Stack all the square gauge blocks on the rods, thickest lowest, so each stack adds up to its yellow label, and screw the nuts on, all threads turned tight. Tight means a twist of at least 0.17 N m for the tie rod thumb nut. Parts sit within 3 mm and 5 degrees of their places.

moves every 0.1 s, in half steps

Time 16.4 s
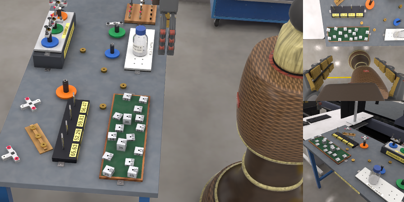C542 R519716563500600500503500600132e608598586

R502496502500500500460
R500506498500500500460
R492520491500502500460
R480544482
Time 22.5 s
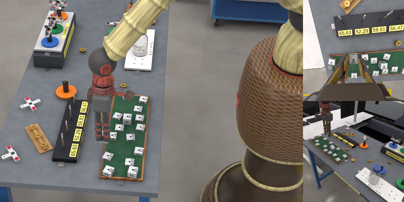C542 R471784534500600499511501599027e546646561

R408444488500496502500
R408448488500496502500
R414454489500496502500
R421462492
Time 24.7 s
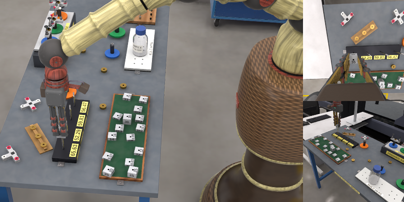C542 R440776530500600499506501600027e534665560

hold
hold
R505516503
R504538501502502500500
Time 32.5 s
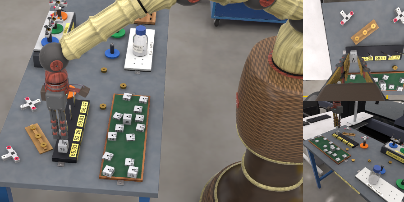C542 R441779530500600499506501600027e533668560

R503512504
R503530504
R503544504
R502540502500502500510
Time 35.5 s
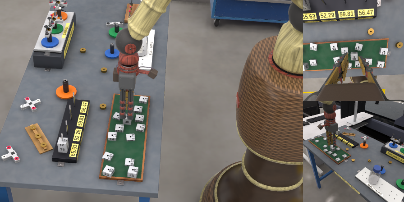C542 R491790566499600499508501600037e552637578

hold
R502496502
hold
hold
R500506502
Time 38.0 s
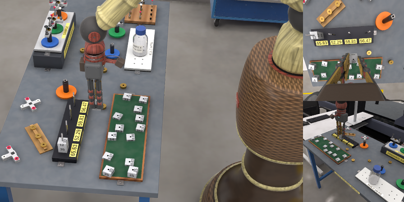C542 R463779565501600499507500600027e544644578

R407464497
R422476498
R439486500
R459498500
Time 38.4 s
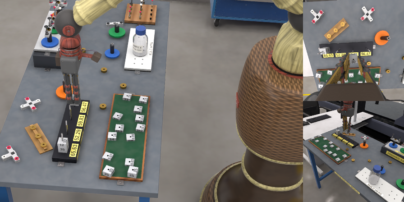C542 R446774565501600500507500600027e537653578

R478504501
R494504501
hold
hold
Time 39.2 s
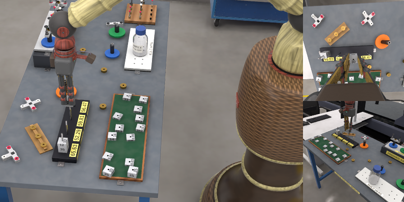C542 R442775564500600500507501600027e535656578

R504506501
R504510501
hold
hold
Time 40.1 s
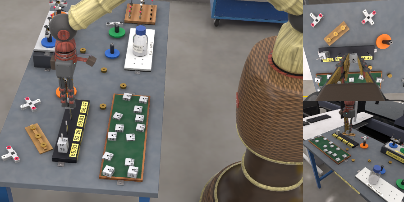C542 R443778564500600499507501600027e534658578

R503550504
R502546502
R502544502
R502542502498500502510
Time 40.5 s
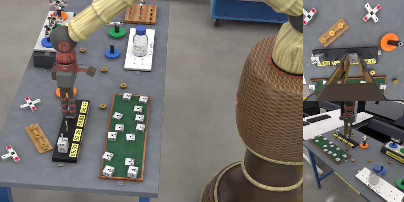C542 R442789564500600500507500600027e531665577

R502528502
R502510502
R502498502
hold
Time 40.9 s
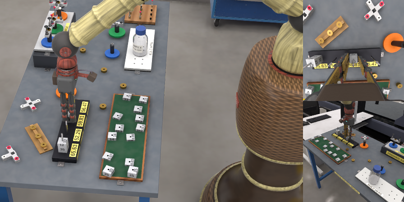C542 R442793564499600499507501600037e531667577

hold
hold
hold
Re485510497
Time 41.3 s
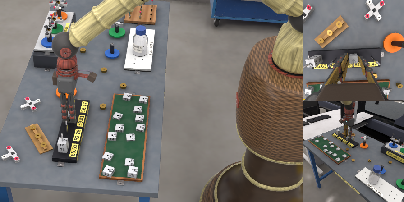C542 R442794564499600499507501600037e531667577

hold
hold
hold
R506482501
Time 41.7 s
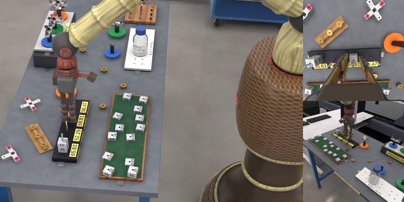C542 R442794564499600499507501600037e530667577

R514468497500500500500
R540462484
R569468469500502500500
R592478459500506500500
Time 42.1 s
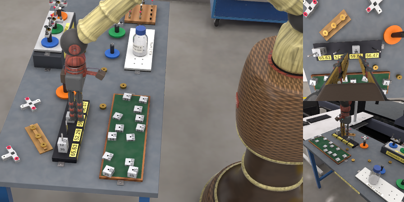C542 R452788560499600499508501600037e535658576

R599488455500506500500
R598496451500506498500
R595500446500506498500
R589498437500506498500
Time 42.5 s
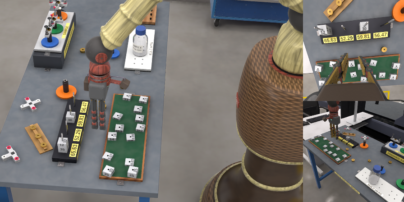C542 R471788549499600499513501599037e544646570

R586500429500506498500
R576496421500506498500
R568498415500508498500
R559498408500508498500
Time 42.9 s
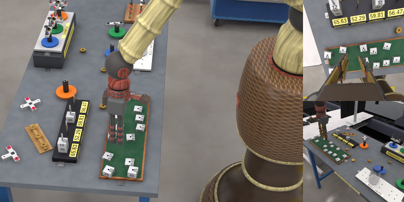C542 R486788532499600500518500598037e551642560

R552500406498506498500
R545502409498504498500
R538502419498506500500
R531504432
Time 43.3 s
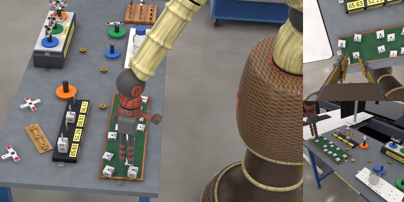C542 R494789514499600500522500598037e556642550

R526508448500504500500
R516510468
R509510484
R503504495
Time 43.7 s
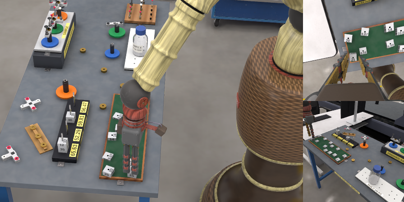C542 R497792508500600500523500597037e557644545

hold
R502496502
hold
hold
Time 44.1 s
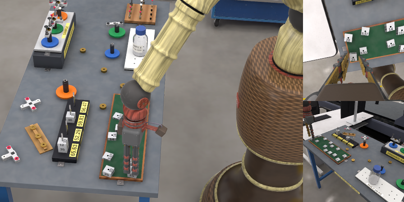C542 R497792508500600500523500597037e557645545

R502504502498500500500
R502514502
R502522502
R500520502500500500481
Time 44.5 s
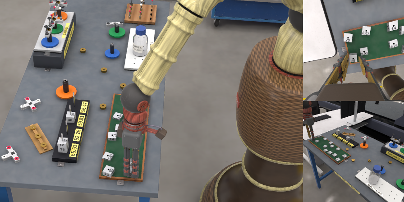C542 R497796508500600499523501597037e556647544

R500512502
R502504502
R502500502
hold
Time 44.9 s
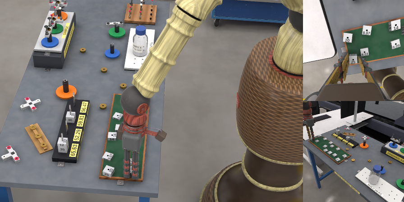C542 R497797508500600499523501597031e555648544

hold
hold
hold
hold
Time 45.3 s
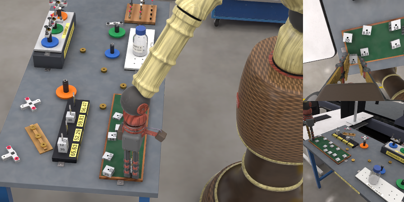C542 R497797508500600499523501597027e555648544

R497480505
R491464514
R472450541500498500500
R455450568500496500500
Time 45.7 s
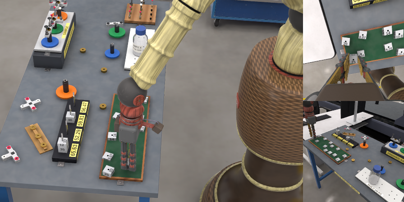C542 R493791513500600499522501598027e555645547

R438454588500494500500
R434462595500494500500
R432468598500494500500
R432470596500494500500
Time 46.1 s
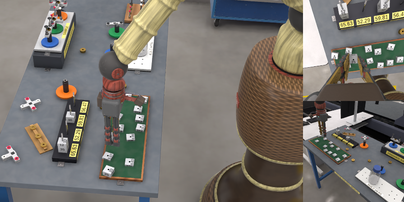C542 R480785532500600498518502598027e551643559

R432472596502494502500
R432472598502494502500
R435474599502494502500
R430472598500492502500
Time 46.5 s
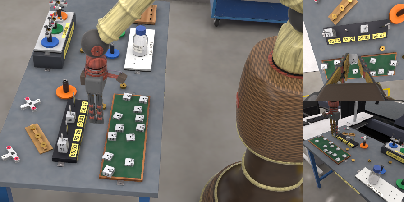C542 R466780551500600499513501599027e546644570

R432476598500492500500
R432478598500494500500
R435480593500494502500
R440484588
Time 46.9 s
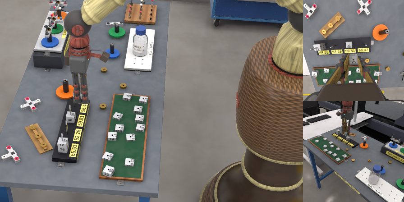C542 R452776571500600498508502600027e540649580

R450488574502496502500
R461496559502496500500
R473500538
R486504523
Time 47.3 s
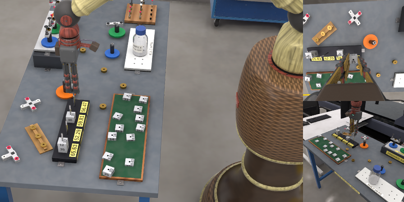C542 R444777581501600499506501600027e535654586

R498502511500500502500
R501498504
hold
hold
R502498502
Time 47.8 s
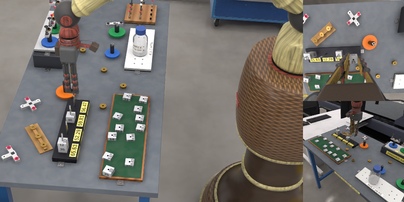C542 R443777582500600499506501600027e535655587

R502500502
R504506501
R504510501
hold
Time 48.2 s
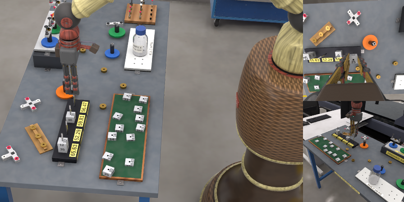C542 R444779582500600499506501600027e534656587

R502500502
hold
hold
R502514502
R502532502
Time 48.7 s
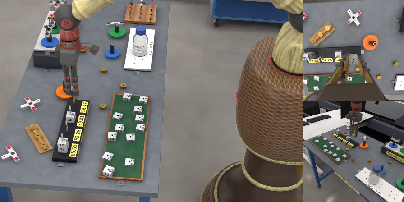C542 R443780582500600499506501600027e534657587

R502548502
R502544502
R504544501
R502538502498500502510
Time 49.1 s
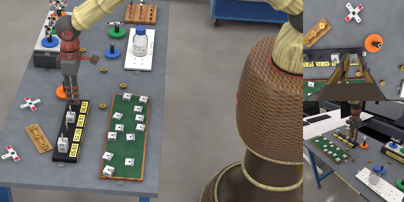C542 R443791582500600499506501600027e531663587

R502526502
R502512502
hold
hold
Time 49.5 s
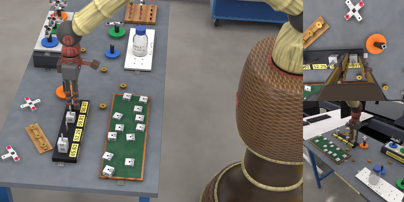C542 R443795582499600499506501600037e530666587

hold
hold
Re485510497
hold
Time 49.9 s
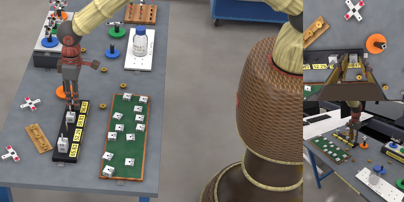C542 R443795582499600499506501600037e530665587

hold
hold
hold
R506480501
R516466499500502500500
